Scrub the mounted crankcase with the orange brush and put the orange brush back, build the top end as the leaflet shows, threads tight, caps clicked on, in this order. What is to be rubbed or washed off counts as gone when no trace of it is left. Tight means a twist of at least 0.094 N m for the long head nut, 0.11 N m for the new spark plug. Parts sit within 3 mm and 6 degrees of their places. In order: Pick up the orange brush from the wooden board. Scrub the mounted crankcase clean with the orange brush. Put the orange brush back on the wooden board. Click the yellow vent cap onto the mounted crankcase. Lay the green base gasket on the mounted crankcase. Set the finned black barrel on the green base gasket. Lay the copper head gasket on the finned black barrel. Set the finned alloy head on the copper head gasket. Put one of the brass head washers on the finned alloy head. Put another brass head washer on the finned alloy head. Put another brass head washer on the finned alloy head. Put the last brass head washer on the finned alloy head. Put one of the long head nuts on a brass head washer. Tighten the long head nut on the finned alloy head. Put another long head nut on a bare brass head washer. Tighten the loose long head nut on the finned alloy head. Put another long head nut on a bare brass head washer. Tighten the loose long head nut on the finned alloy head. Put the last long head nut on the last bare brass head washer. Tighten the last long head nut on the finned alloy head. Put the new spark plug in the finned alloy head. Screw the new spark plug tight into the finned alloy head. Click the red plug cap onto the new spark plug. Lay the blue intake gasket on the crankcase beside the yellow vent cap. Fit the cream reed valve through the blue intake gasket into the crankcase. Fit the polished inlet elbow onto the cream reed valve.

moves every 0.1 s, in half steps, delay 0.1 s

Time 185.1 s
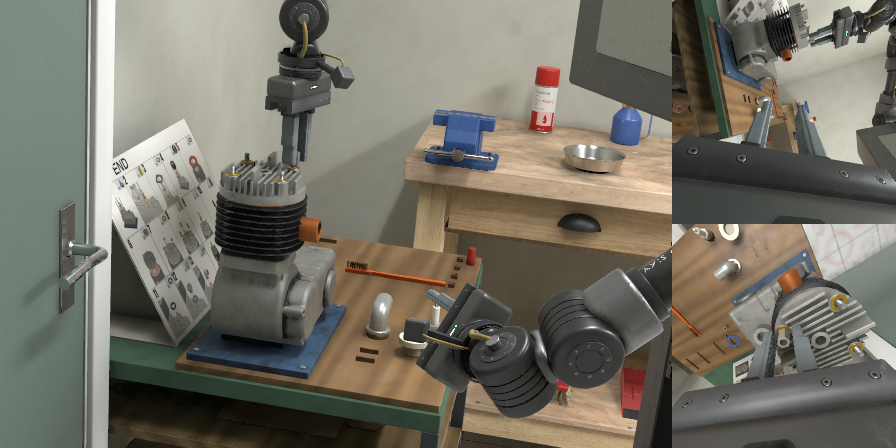C518 R493607657500600500468500405022e515509707 L537627568466509594547415525030e616573519

R500498500500380500500
R500500500500380500500e499504503
R500498500500380500500
R501500502500380500500e499502503
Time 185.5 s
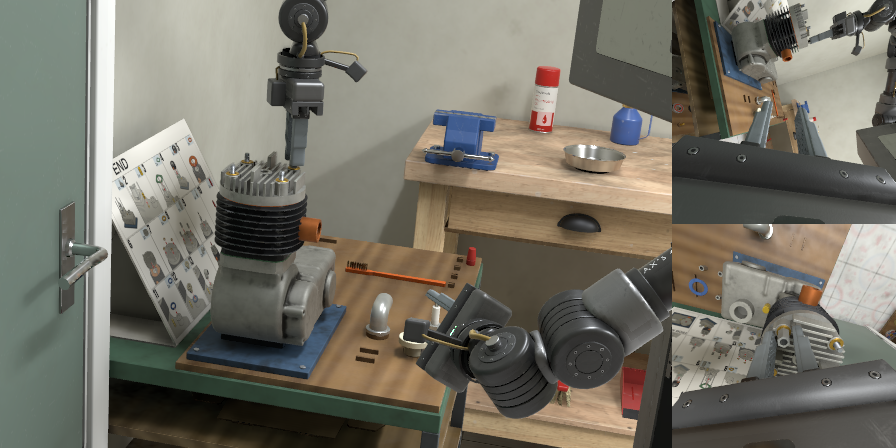C518 R493607657500600500537500407022e515508707 L537627568466509594547415525030e616573519

R501500502500378500500e499502503
R500500500500380500500e499504503
R500500500499380498500e500500500
R500500500499378498500e501498497
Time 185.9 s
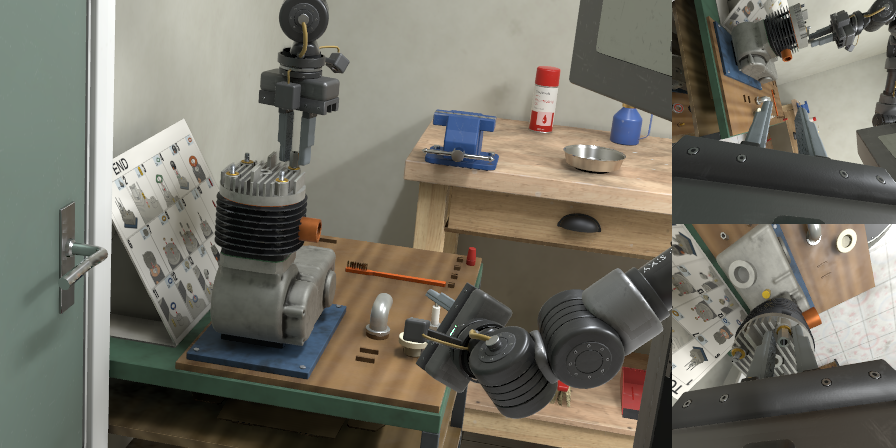C518 R493607657500600500596500472022e515508707 L537627568466509594547415525030e616573519

R500500500500380500500e499504503
R500500500500380500500
R500500500500404500500
R500498500500448500500
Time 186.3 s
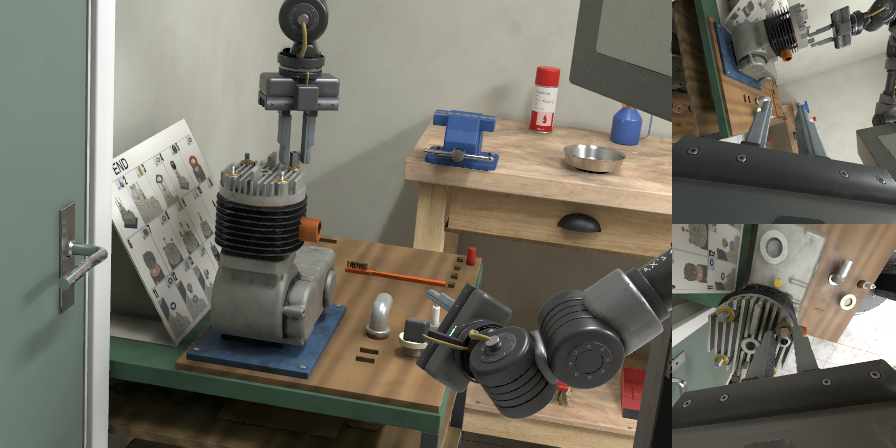C518 R493608657500600501587499549022e516508706 L537627568466509594547415525030e616573519

R500498500500482500500
hold
R501500502500500500478
hold
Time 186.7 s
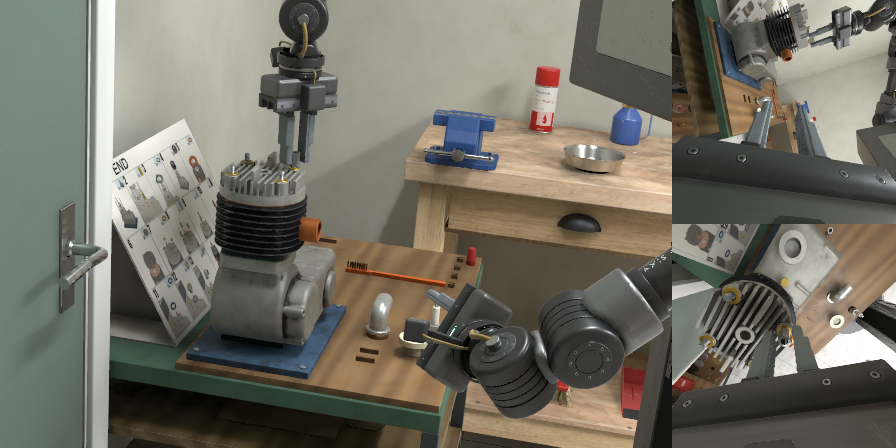C518 R493607657500600501579499561022e516507706 L537627568466509594547415525030e616573519

hold
R500500500
R500500500500524500500
R500500500500568500500
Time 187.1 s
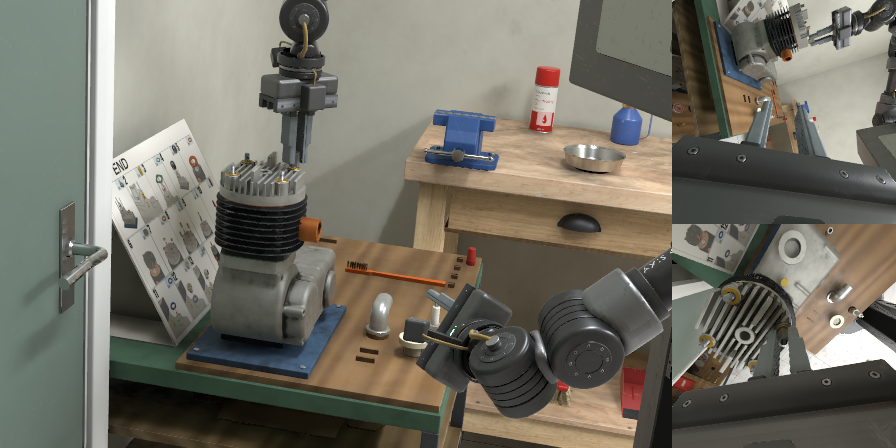C518 R493607657500600501580499561012e516507706 L537627568466509594547415525030e616573519

R500500500500604500500
R500500500500618500500
R500500500500618500500
R500500500500620500500
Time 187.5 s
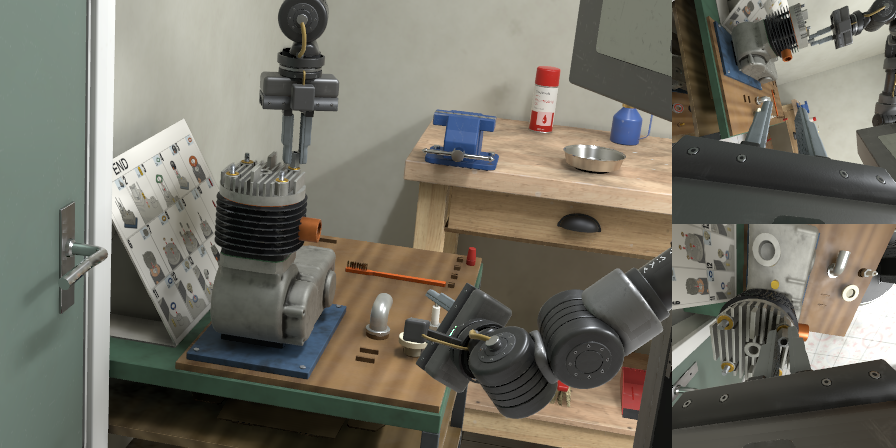C518 R493607657500600501600500509012e515511708 L537627568466509594547415525030e616573519

R500500500500620500500
R502500499500620500500
R502500499500620500500e498508507
R502500499500620500500
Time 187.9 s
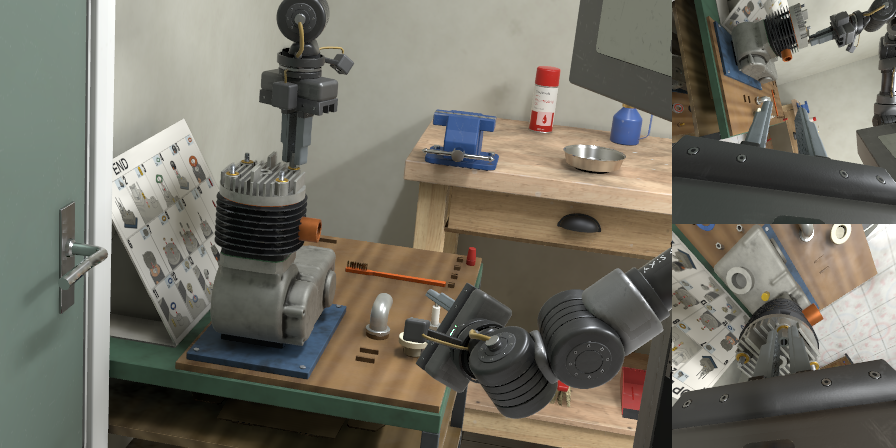C518 R493607657501600500575500434012e513516710 L537627568466509594547415525030e616573519

R502500499500620500500e500500500
R502500499500620500500e500500500
R502500499500620500500e501494502
R502500499500620500500e500498500
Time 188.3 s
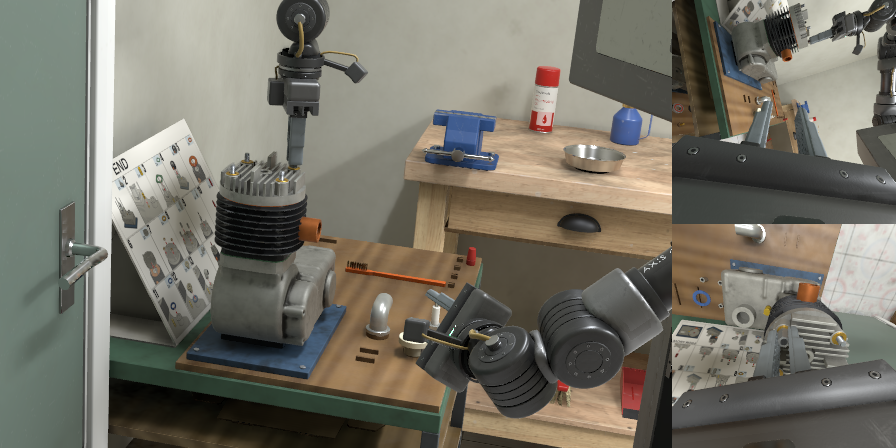C518 R493608657500600500495500400012e513517711 L537627568466509594547415525030e616573519

R502500499500620500500e500500500
R501500497500622500500e500500500
R501500497500620500500
R501500497500620500500e500500500
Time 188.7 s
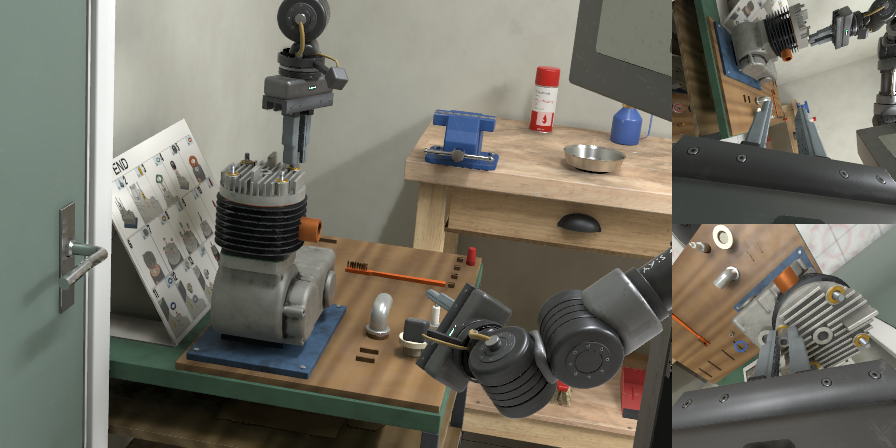C518 R493608657500600500424500435012e513517711 L537627568466509594547415525030e616573519

R501500497500620500500
R499500498500620500500e501494497
R499500498500620500500e500498496
R499500498500620500500e502492493
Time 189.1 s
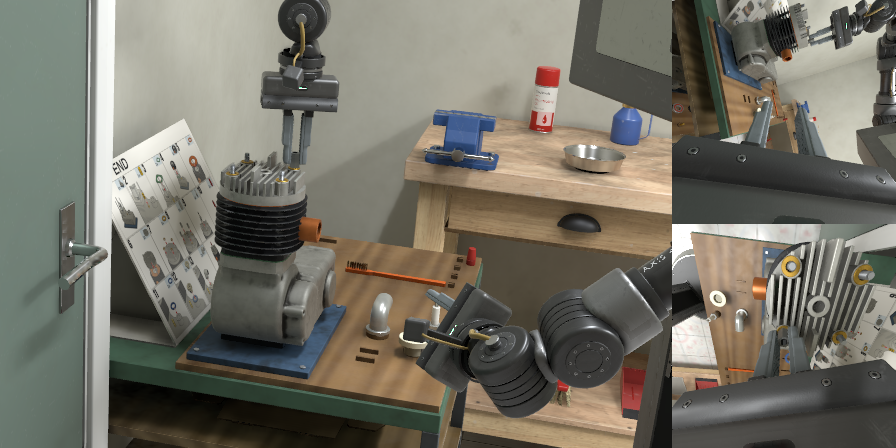C518 R493608657500600500400500509012e513517711 L537627568466509594547415525030e616573519

R499500498500622500500
R499500498500622500500e500500496
R499500498500620500500e500500500
R499500498500620500500
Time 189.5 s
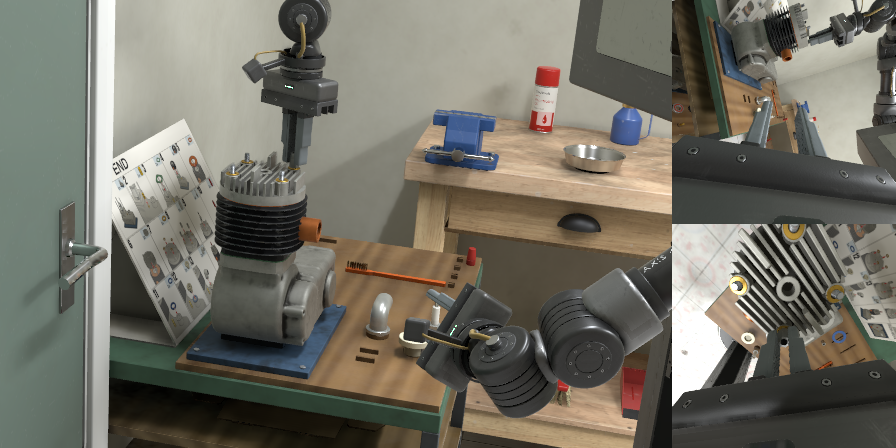C518 R493608657499600500437500578012e513517710 L537627568466509594547415525030e616573519

R499500498500598500500
R499500498500554500500
R499500498500518500500
hold
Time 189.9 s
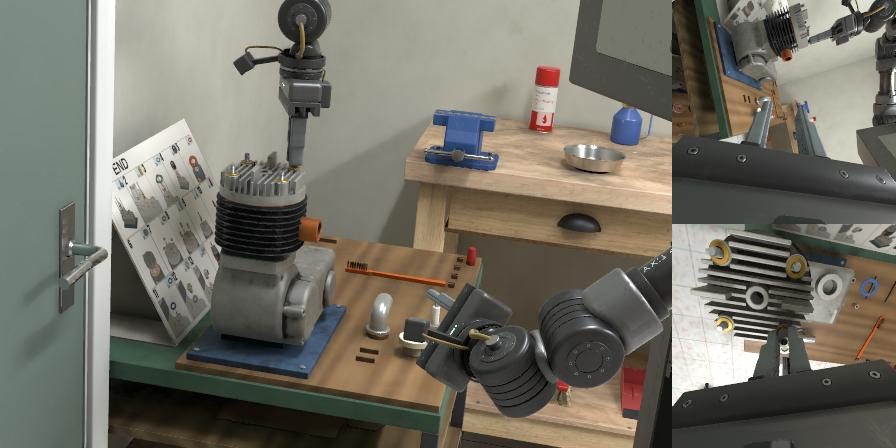C518 R493608657500600500486500599012e513519711 L537627568466509594547415525030e616573519

hold
R499500498500498500510
hold
hold
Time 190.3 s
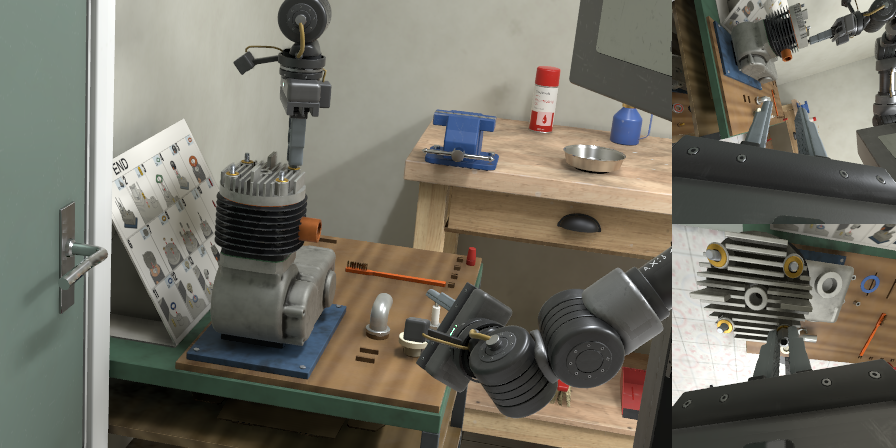C518 R493608657500600500486500599020e513519711 L537627568466509594547415525030e616573519

R500500500500500500500
R501500502500494500500
R501500502500458500500e502486499
R501500502500418500500
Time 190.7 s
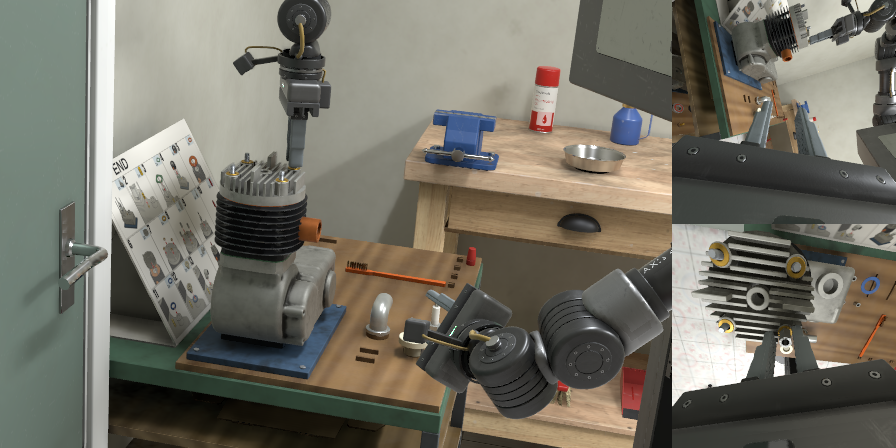C518 R493608657500600500478500598022e513518711 L537627568466509594547415525030e616573519

R500498500500392500500
R500498500500388500500
R500500500500386500500e505474492
R500500500500386500500
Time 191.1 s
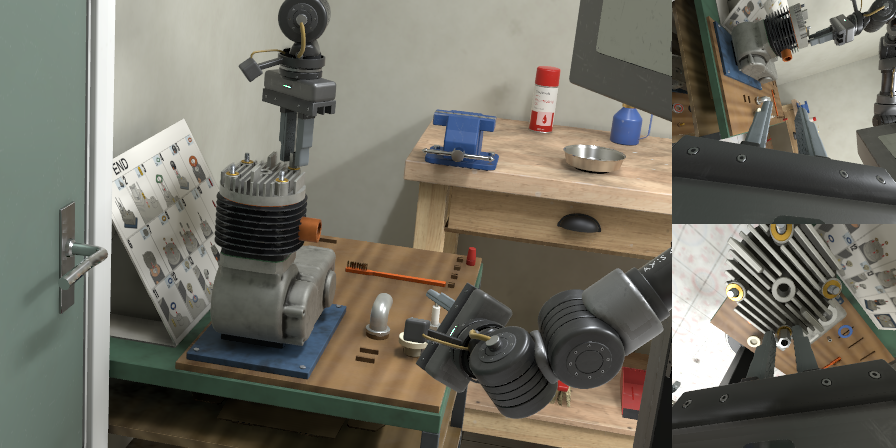C518 R493608657500600500424500565022e513515710 L537627568466509594547415525030e616573519

R500500500500386500500
R501498502500386500500
R501500502500386500500e507474489
R500500500500384500500e504484494
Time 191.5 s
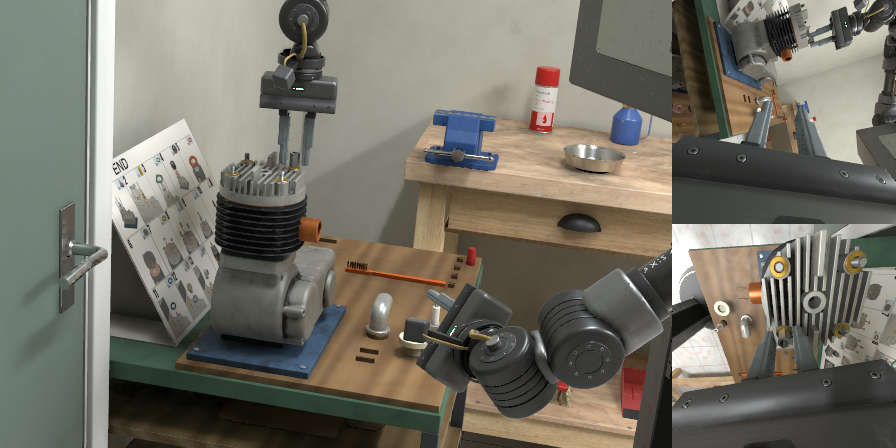C518 R493608657500600500401500485022e515510708 L537627568466509594547415525030e616573519

R500500500500386500500
R502500499500386500500e499504503
R500498500500386500500
R500500500500386500500e499504503
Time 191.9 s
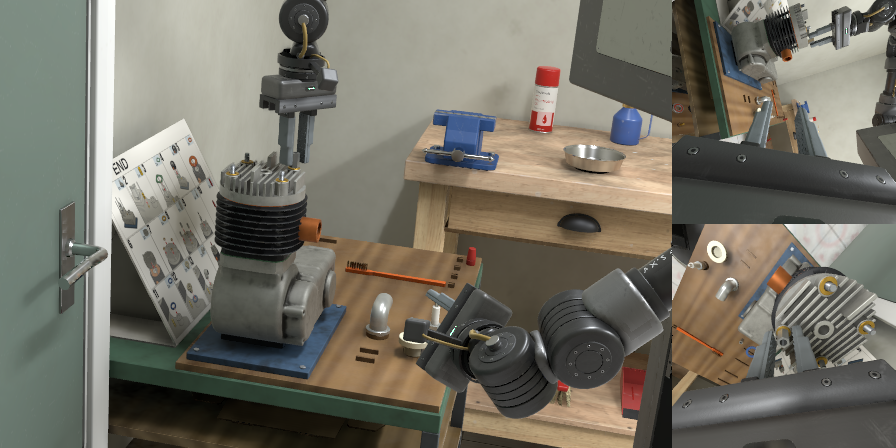C518 R493608657500600500439500421022e515509708 L537627568466509594547415525030e616573519

R500500500500386500500
R503500501500386500500e499504503
R500498500500386500500
R500500500500386500500e499504503
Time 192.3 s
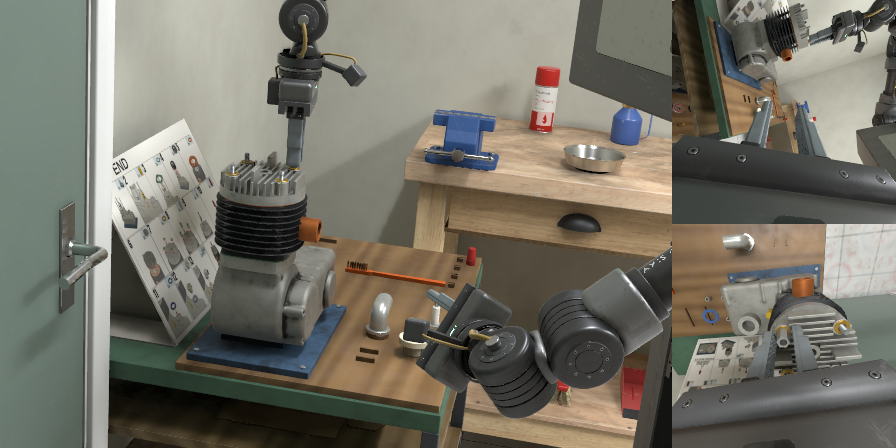C518 R493608657500600500501500400022e515508707 L537627568466509594547415525030e616573519

R500500500500388500500
R501500502500386500500e499504503
R500500500500386500500
R500500500500394500500e499504503
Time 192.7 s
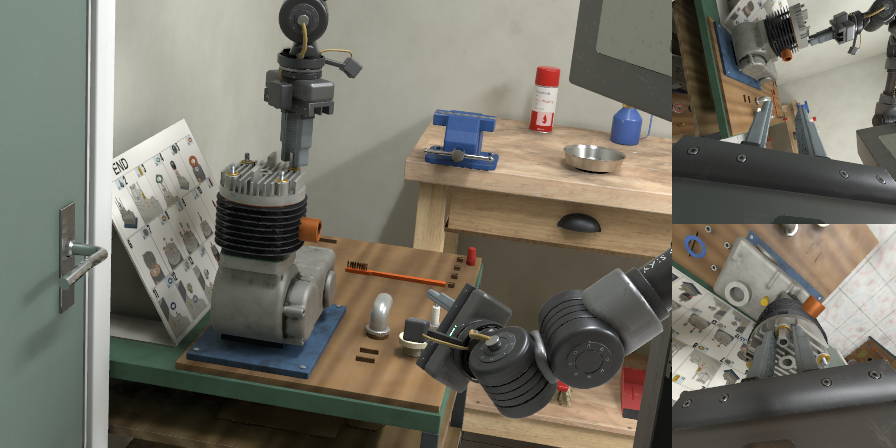C518 R493608657500600500576500435022e515509707 L537627568466509594547415525030e616573519

R500500500500430500500
R501500502499468498500
hold
R500500500500500500478
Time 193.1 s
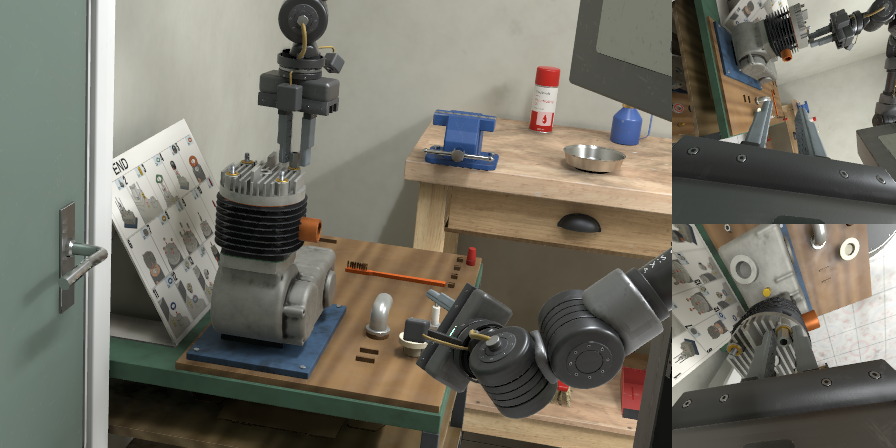C518 R493608657501600500593499463022e515509707 L537627568466509594547415525030e616573519

hold
hold
hold
R500498500500508500500
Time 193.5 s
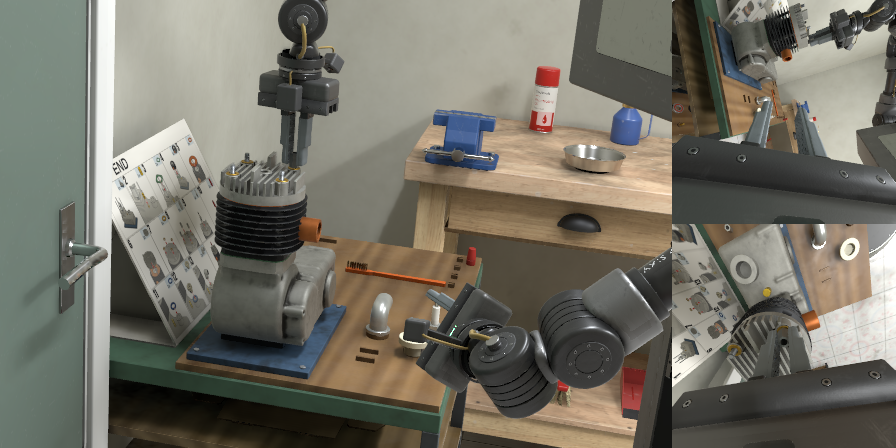C518 R493608657500600500593500462012e515509707 L537627568466509594547415525030e616573519

R500498500500544500500
R500498500500586500500
R500498500500612500500
R500498500500620500500
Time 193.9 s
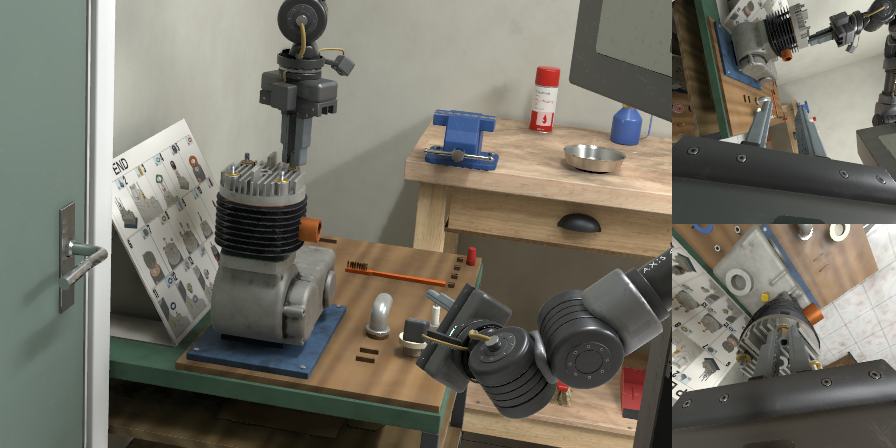C518 R493608657500600500566500425012e514512709 L537627568466509594547415525030e616573519

R500498500500620500500
R502498499500622500500
R502498499500622500500e496518508
R502500499500620500500e500502504
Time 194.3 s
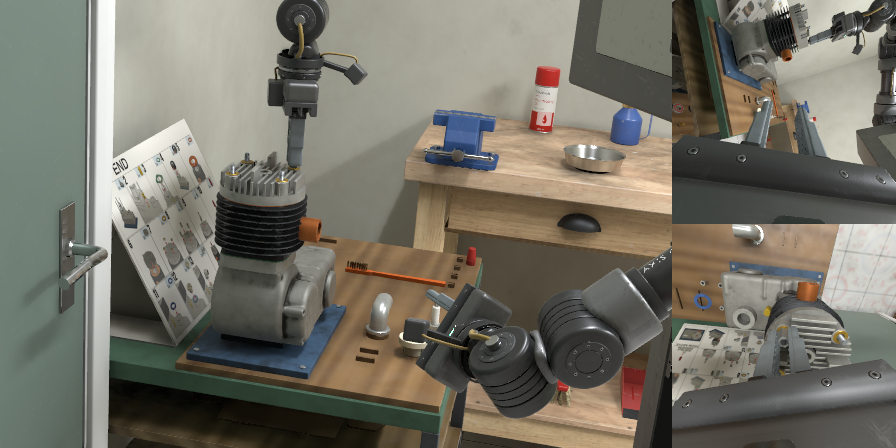C518 R493608657500600500491500400012e513517711 L536627568466509594547415525030e616573519

R502500499500620500500
R502500499500618500500e501496502
R502500499500620500500e500498500
R502500499500620500500e501492497
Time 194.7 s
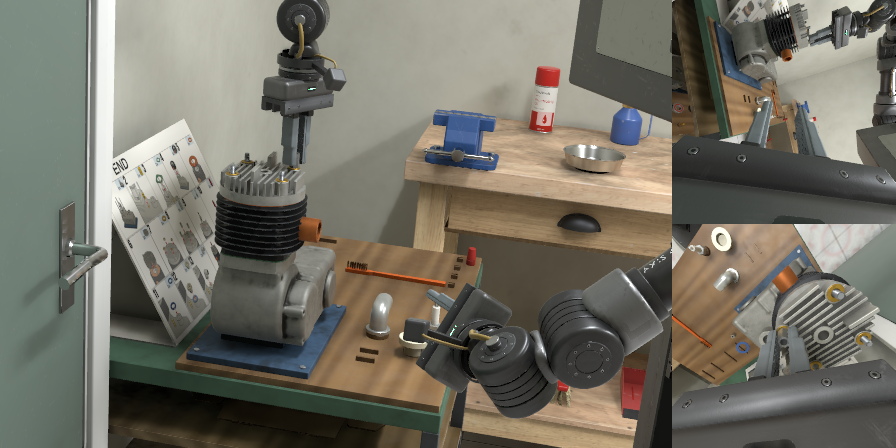C518 R493608658500600500429500430012e513517711 L537627568466509594547415525030e616573519

R502500499500620500500
R501500497500620500500e501496497
R501500497500620500500
R501500497500620500500e501494497
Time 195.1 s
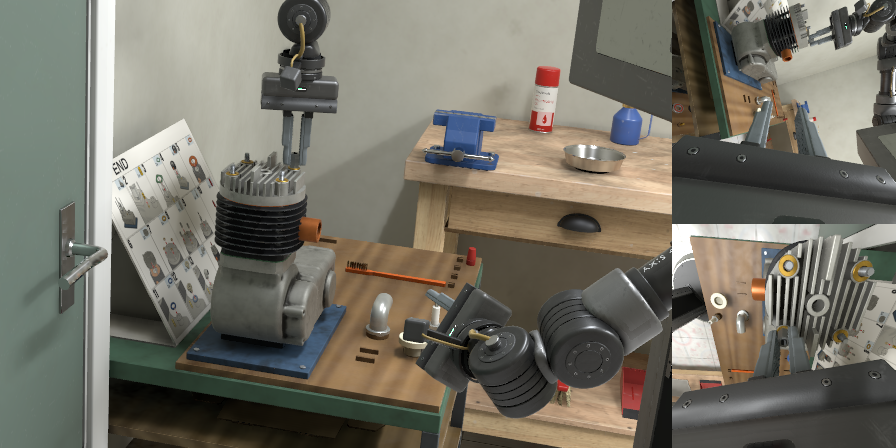C518 R493608658500600500401500513012e513517711 L537627568466509594547415525030e616573519

R501500497500618500500
R499500498500620500500e501492497
R499500498500622500500
R499500498500614500500e499506498
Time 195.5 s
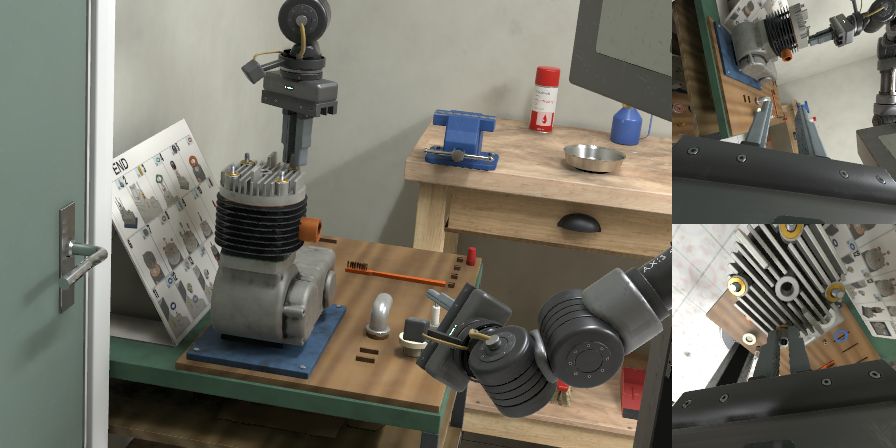C518 R493608657500600500440500580012e513517711 L537627568466509594547415525030e616573519

R499500498500576500500
R499500498500536500500
hold
hold
